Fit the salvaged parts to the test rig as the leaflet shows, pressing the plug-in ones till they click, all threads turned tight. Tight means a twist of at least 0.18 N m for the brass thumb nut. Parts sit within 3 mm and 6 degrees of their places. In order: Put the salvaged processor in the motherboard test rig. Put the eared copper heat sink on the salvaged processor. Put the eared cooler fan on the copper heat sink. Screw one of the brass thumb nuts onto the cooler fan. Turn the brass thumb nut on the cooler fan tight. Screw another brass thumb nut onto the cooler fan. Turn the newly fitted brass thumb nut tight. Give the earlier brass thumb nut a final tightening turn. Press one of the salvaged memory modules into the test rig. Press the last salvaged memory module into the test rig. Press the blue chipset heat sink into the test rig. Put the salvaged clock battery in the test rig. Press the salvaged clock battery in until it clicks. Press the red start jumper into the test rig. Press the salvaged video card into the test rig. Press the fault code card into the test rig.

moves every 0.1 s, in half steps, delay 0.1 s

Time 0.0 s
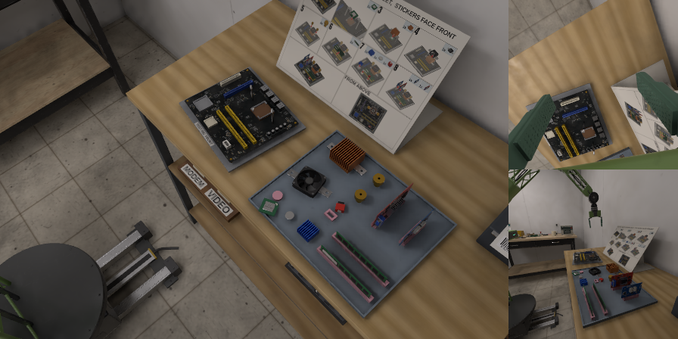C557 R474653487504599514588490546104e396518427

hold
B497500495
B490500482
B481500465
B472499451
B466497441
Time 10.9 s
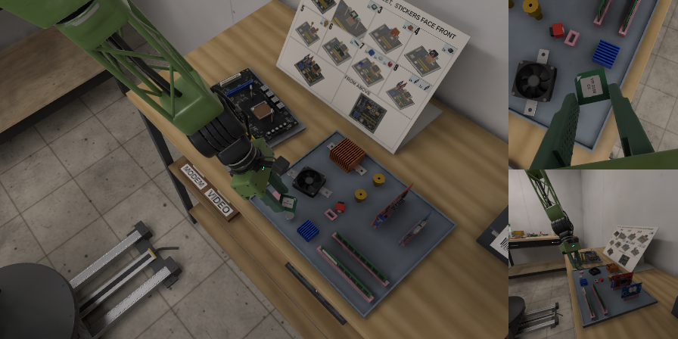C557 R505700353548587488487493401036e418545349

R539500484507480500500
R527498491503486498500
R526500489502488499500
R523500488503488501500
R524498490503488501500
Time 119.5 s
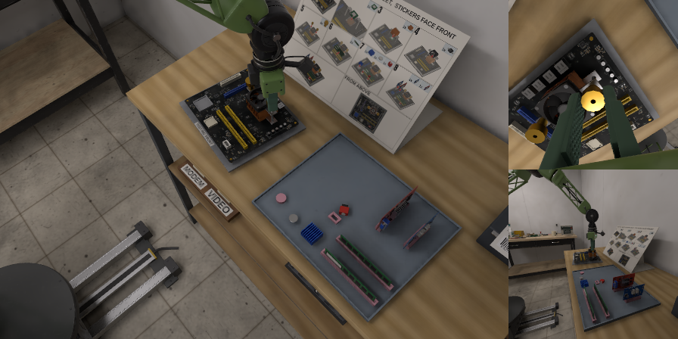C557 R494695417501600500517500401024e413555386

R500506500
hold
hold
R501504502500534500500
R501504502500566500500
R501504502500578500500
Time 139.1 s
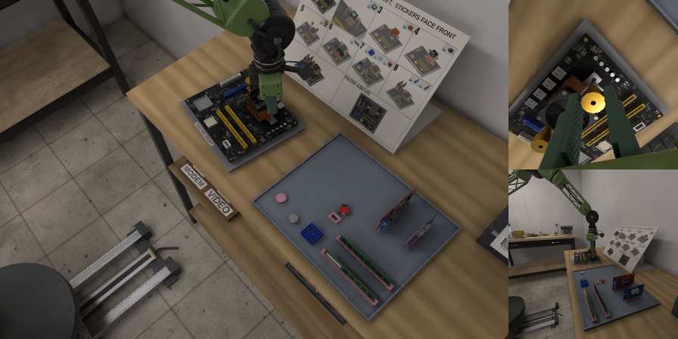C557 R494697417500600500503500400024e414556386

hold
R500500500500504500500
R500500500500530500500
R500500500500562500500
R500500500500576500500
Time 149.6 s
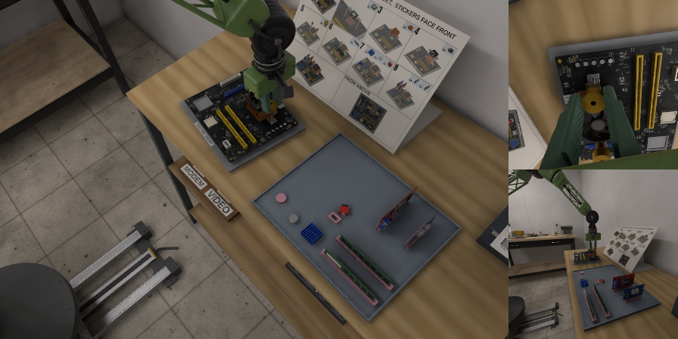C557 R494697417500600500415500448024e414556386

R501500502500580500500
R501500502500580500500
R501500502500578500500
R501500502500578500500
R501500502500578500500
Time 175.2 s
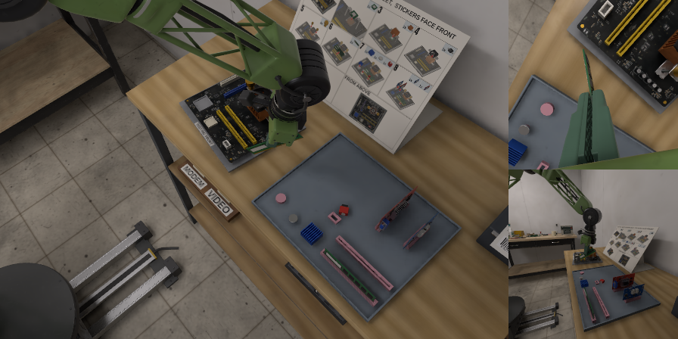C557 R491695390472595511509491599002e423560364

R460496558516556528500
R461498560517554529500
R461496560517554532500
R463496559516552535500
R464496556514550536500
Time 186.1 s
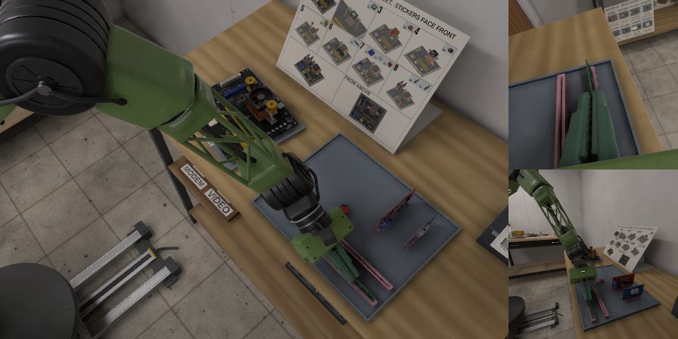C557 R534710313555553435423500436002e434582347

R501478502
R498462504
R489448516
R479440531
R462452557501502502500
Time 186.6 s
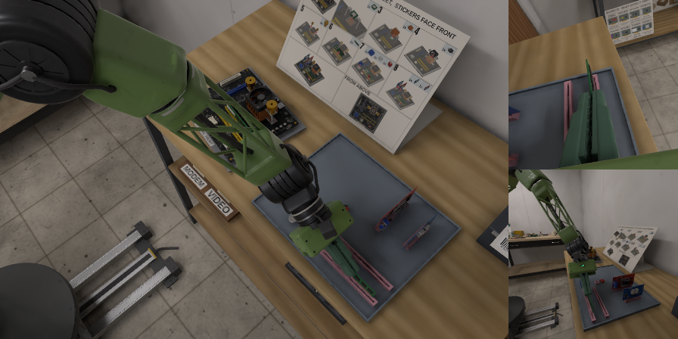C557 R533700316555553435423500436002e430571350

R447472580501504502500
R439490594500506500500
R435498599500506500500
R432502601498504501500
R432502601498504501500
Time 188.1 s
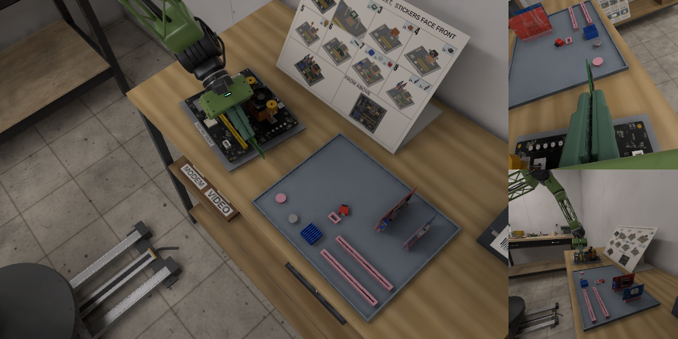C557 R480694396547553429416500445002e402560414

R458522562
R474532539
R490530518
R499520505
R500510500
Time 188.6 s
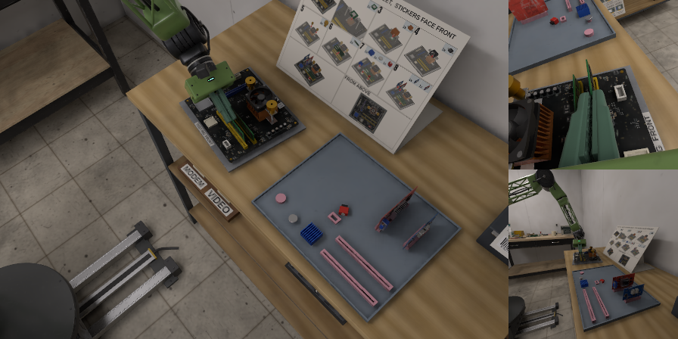C557 R472701408546553428416500446002e399566422

hold
hold
hold
R500502500
R500504500
R499508498
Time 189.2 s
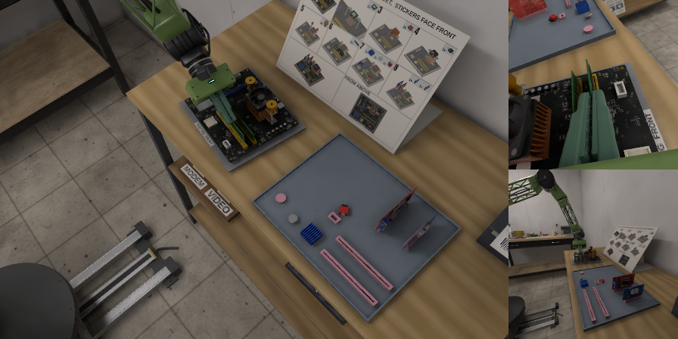C557 R472702408546553428416500446002e400566422

R499510498498500501500
R500510500
R500510500
R500512500
R500514500
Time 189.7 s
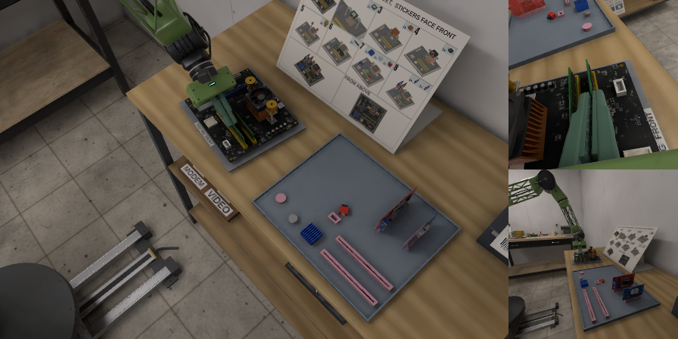C557 R472704408546552428416500446002e400568423

R500518500
R500520500
R500518500
hold
R498510501
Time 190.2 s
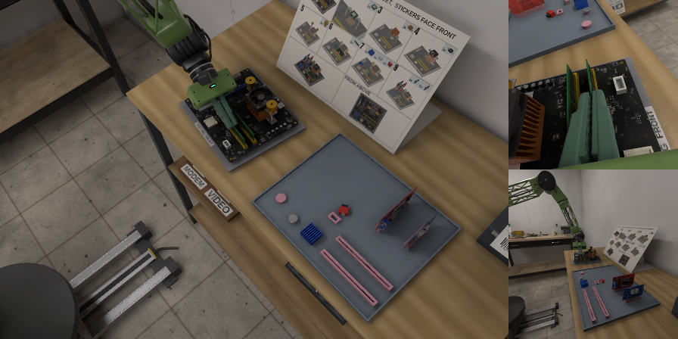C557 R472705408546552428416500446002e401570423

R498504501
R498500501
R498496501
hold
R498494501
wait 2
R500498500
hold
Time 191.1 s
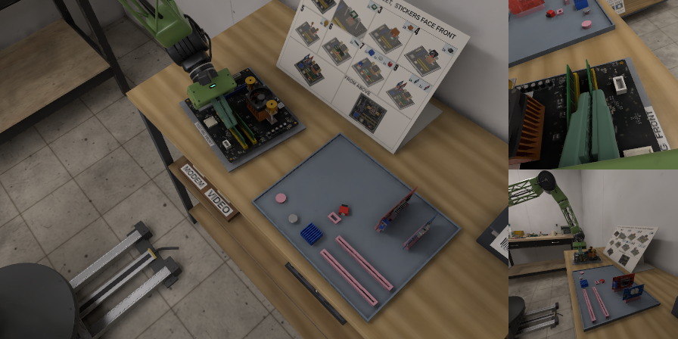C557 R472705408546552428416500446002e401569423

hold
hold
R500500500
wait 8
R500500500500500500510
R500500500500500500506
hold
hold
R500490500
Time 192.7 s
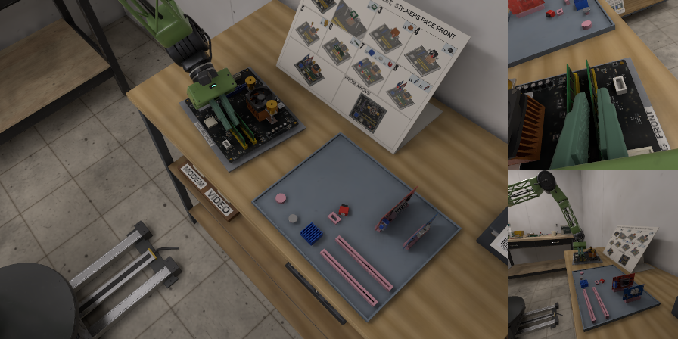C557 R472705408546552428416500446012e401569423

R498472501
R498458501
R500450500
R500462500
R500480500
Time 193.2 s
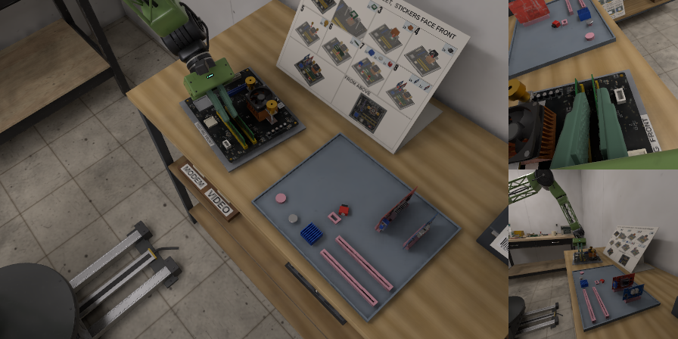C557 R472695408546552428416500446012e398561421

hold
hold
hold
B500500505
B500500519
B500500537
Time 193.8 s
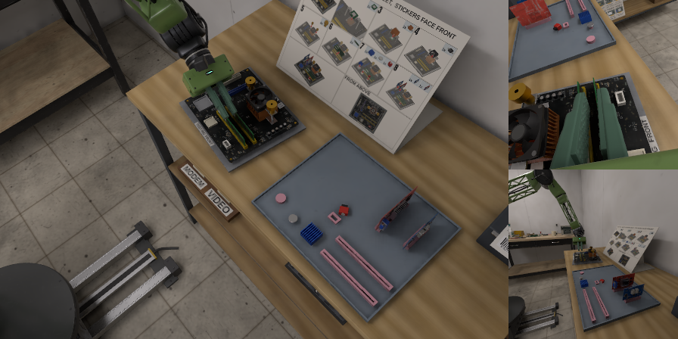C557 R471695410546552429416500445012e395560424

B500500549
B500500550
B500500540
B500500522
hold
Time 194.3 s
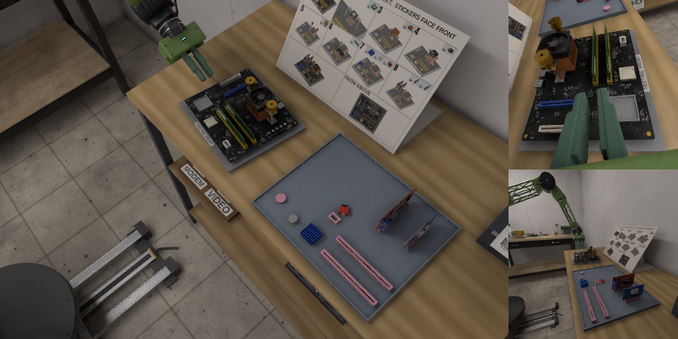C557 R454695444557552437426500432012e378560445

hold
hold
hold
hold
R501500497500500500533
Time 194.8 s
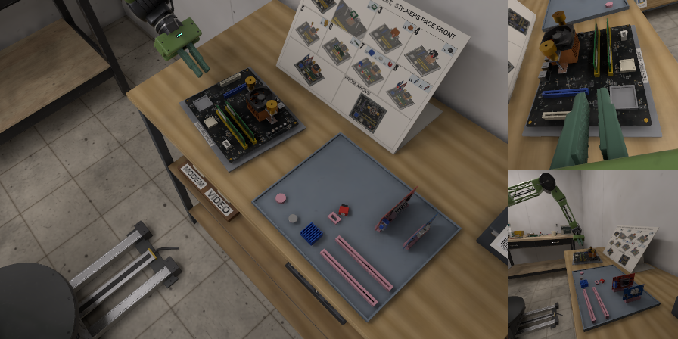C557 R454695444557552437426500432012e379560445

R510500482
R523502463
R542504433
R555504409500502500500
R562504393
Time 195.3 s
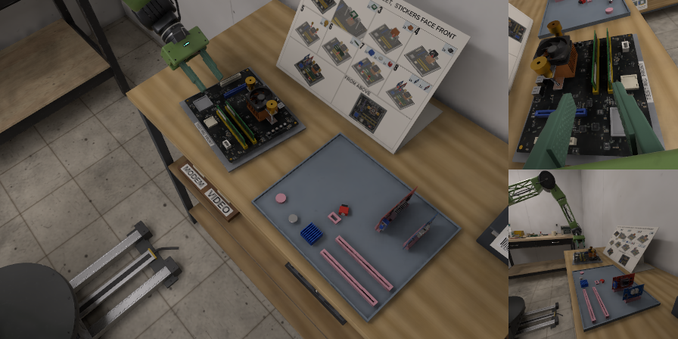C557 R462695430557552437426499433045e386560436

R566504391
R566504389501502502500
R566504389
R566504389502502499500
R566504391
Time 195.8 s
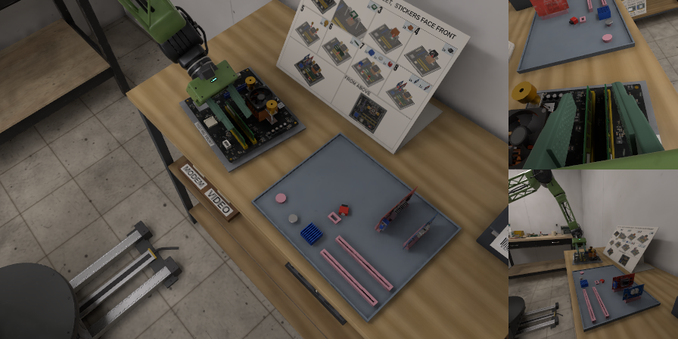C557 R481697399556553436425500434045e402559414

R568504390
R566504389500502500500
R565506390
R565506390
R568504390500500500500
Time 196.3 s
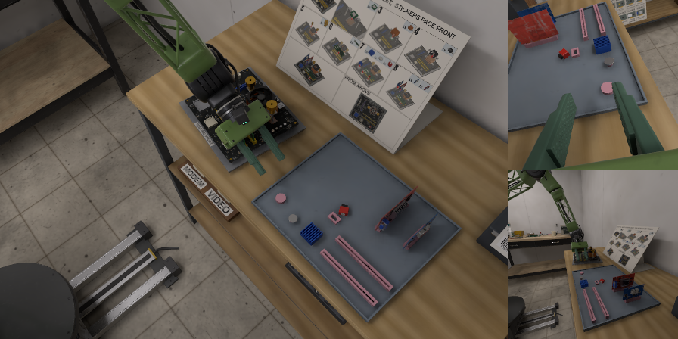C557 R499698368555553435424500435045e415562390

R568504390502502499500
R563504395
R558502401500500500500
R544502425
R528502453500500500500
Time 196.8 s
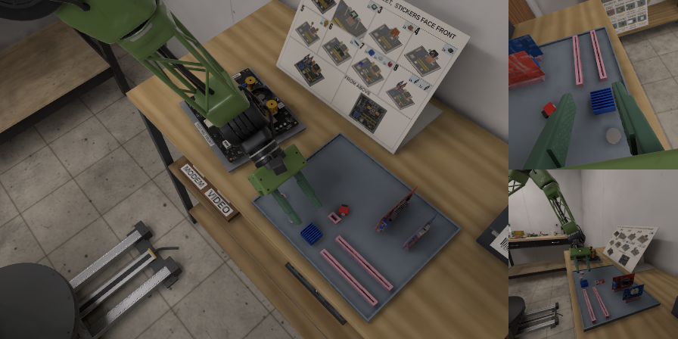C557 R515699341554554435423500436045e424566369

R514500480
hold
hold
hold
R498516501
R498534501
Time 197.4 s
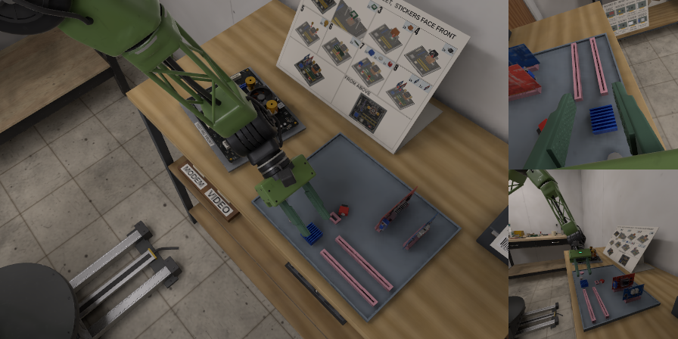C557 R517699338554554435423500436045e425567367

R500548500
R499550498
R497540499
R500522500
R500508500
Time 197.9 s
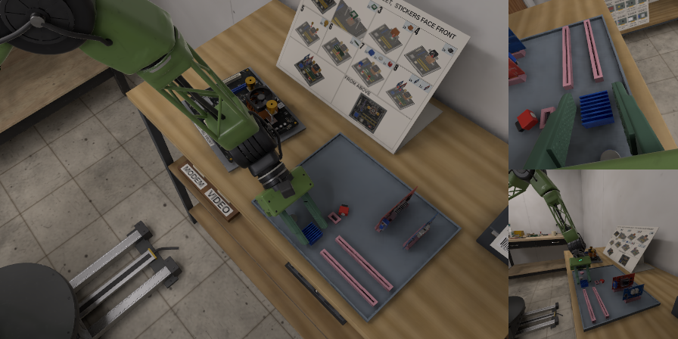C557 R517711338554554435423500436045e428576367

R500504500
hold
hold
R500500500500500500460
R500500500500500500460
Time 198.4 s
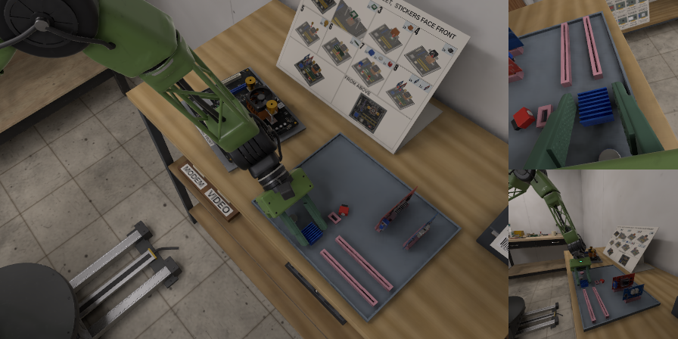C557 R517712338554554435423500436042e428576367

R500500500500500500460
R500500500500500500466
hold
hold
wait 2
R500492500
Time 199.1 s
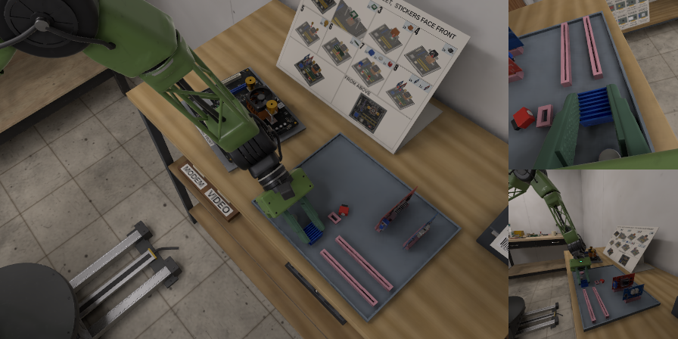C557 R517712338554554435423500436032e428577367

R500480500
R498458504
R493440511
R481430527
R466436545
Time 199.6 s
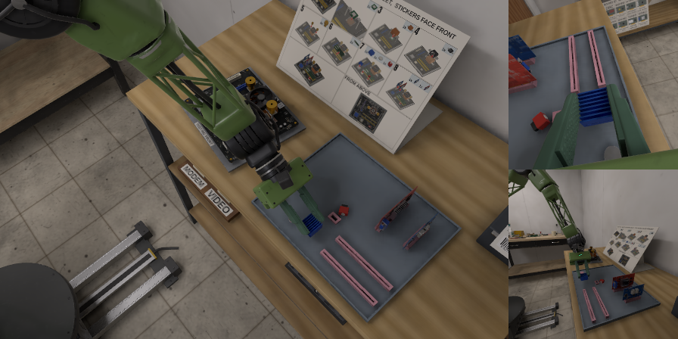C557 R515701340554554435423500436032e425569368

R451456571500502500500
R440478587500504500500
R433494595500506500500
R432498596500506500500
R430500597
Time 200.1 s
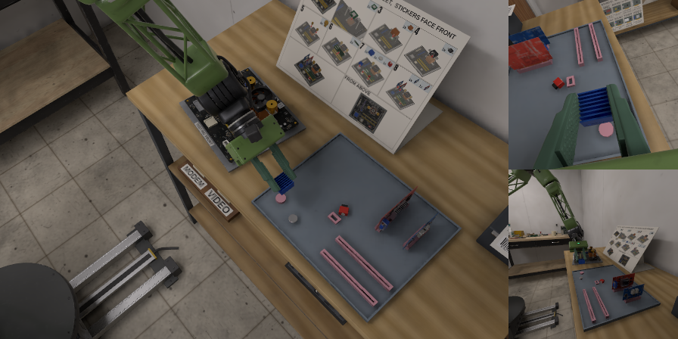C557 R498693365552554434421501438032e414557387

R431500599499504503500
R429502600499506503500
R429502600500506500500
R430502597500506500500
R430500597
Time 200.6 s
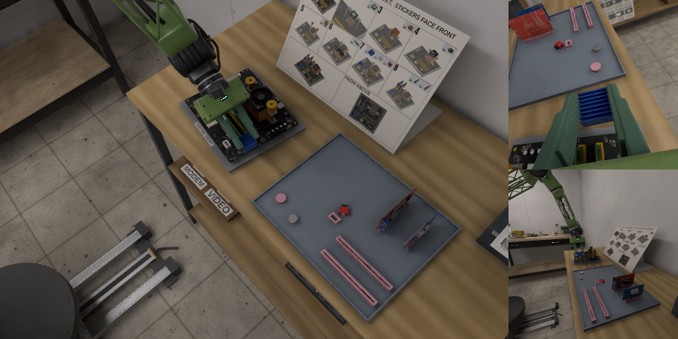C557 R479693392549554432419500442032e403555410

R431500599500504500500
R431502599500506500500
R432502596
R433502595500504500500
R438510588500504500500
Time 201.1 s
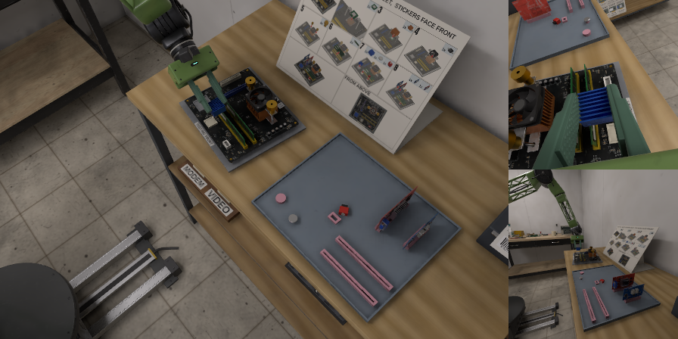C557 R460693419547554430417500445032e389556430

R449526574
R466540548500502500500
R481544527
R493538511
R498524501
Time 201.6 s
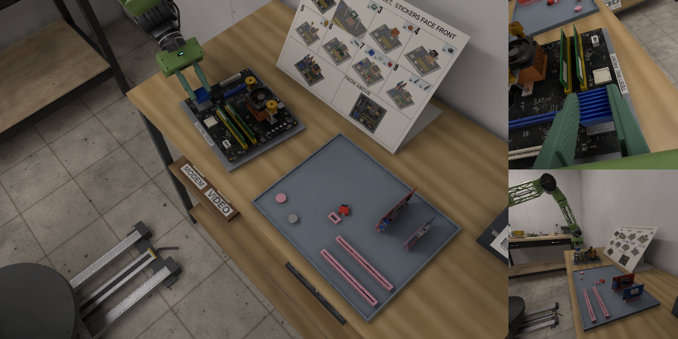C557 R451702432546553429416500446032e385565441

R499512498501500502500
hold
hold
hold
hold
R502504499499500498500
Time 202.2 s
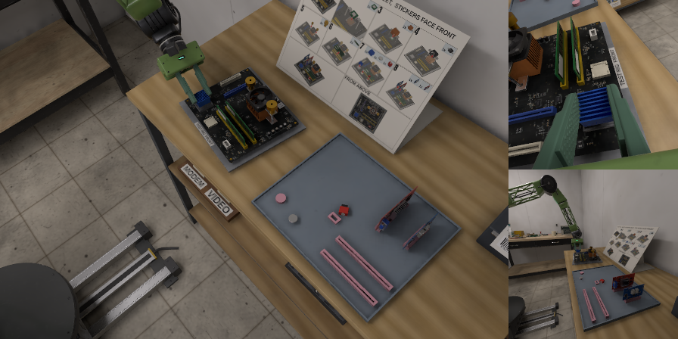C557 R451704432545554429416500446032e385566441

R502508499
R500512500
R500510500500502500500
R501510502
R500512500
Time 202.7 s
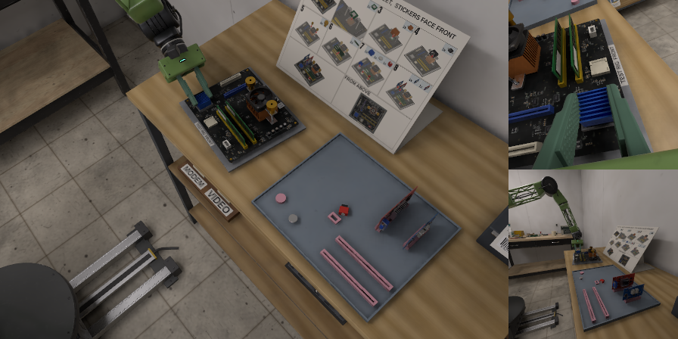C557 R451706432545553428415500447032e386569442

R500514500
R500516500
hold
R500510500
R500506500
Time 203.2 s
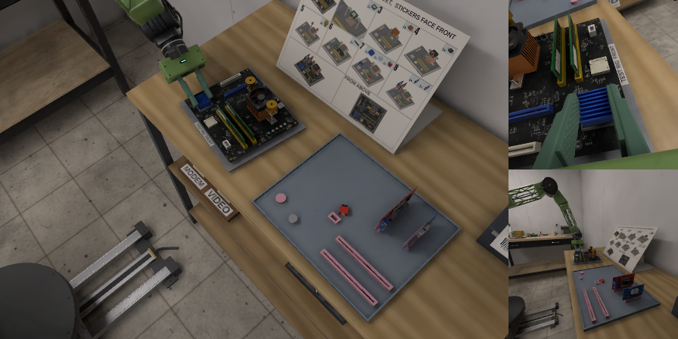C557 R451707432545553428415500447032e386570442

R500500500
R500496500
R500494500
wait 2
R500500500
hold
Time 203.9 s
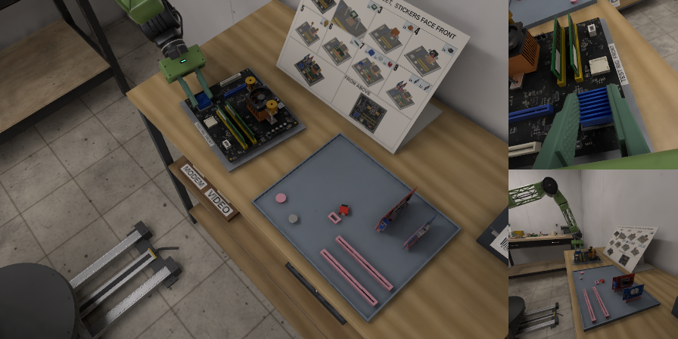C557 R451707432545553428415500447032e386569442

hold
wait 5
R500500500500500500510
R500500500500500500507
hold
hold
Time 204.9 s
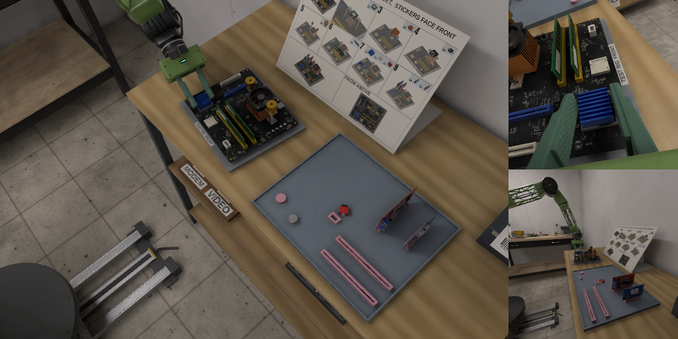C557 R451707431545553428415500447039e386569442

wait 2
R500486500
R501470497
R508454486
R519448470503500501500
R538462443504502502500
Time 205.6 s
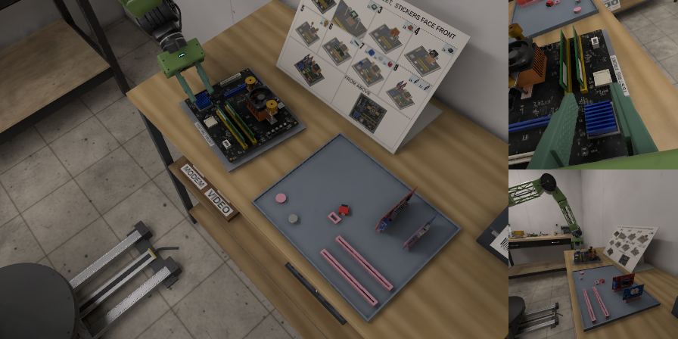C557 R454698428545554429415501447039e385561438

R553478417505504504500
R565494401506504503500
R569498396506504503500
R569502396508504505500
R571504395508504505500
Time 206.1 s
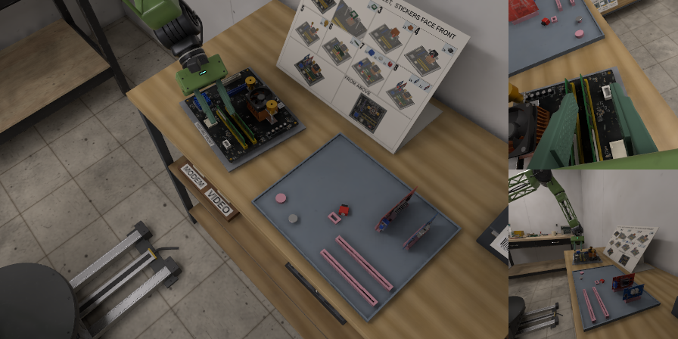C557 R471695402540560430413500450039e399556416

R568502395506504503500
R568502395506504503500
R568502395506504503500
R570502394506504503500
R571502395508504505500
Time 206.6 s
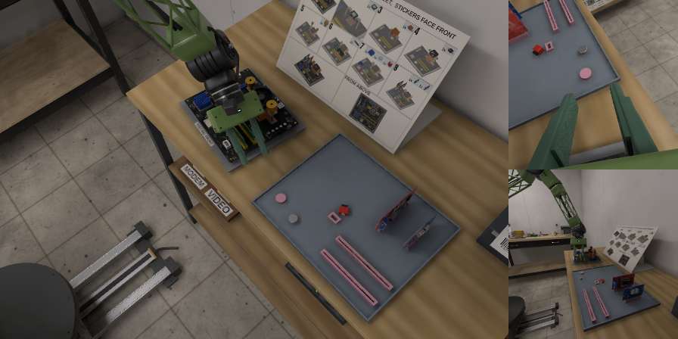C557 R490696372535565433411500454039e412556391

R567502397509504504500
R562506405508504502500
R553512417505502501500
R537516445503502501500
R519514473
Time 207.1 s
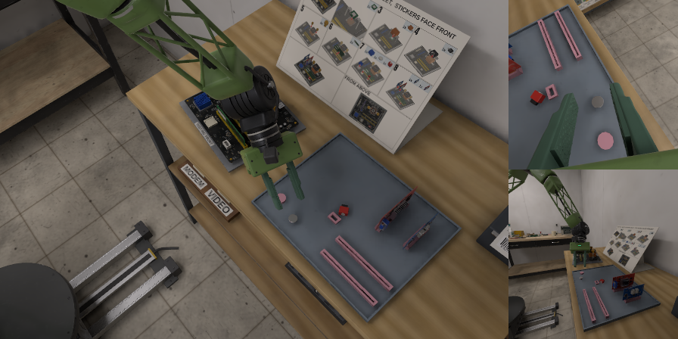C557 R505698348530571436409500458039e420560372

R507510491500500500500
hold
hold
hold
R500516500500500500491
R500534500
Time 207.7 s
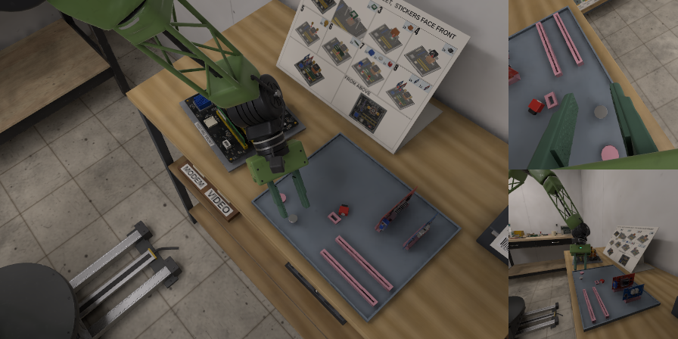C557 R506700347530571436409500458039e422562371

R500548500
R500552500
R498542501
R500524500
hold
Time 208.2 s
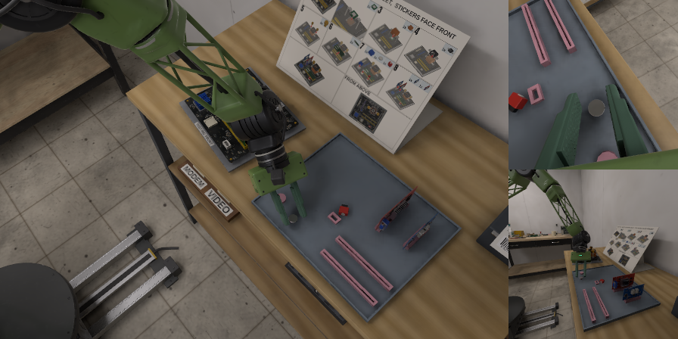C557 R506712347530571436409500458030e425571372

hold
hold
hold
R500500500500500500469
hold
hold
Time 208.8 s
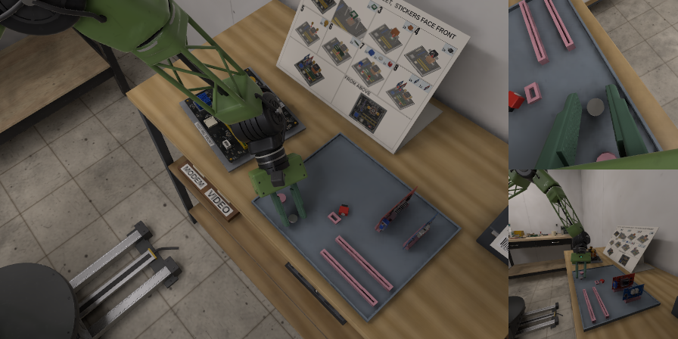C557 R506712347530571436409500458023e425571372

hold
hold
hold
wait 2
R500492500
R498480501
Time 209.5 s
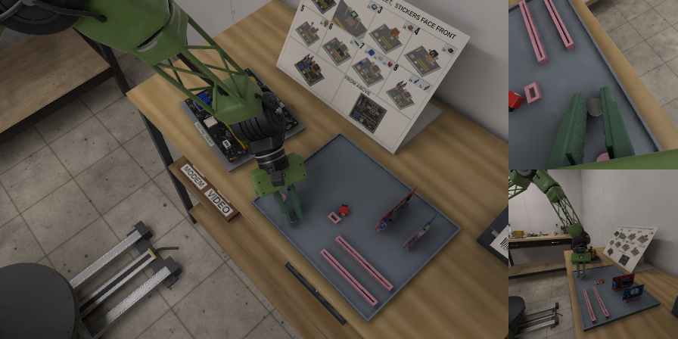C557 R506712347530571436409500458018e425571372

R494456506
R489440516
R472440540500498500500
R453456565500496500500
R439476585500496500500
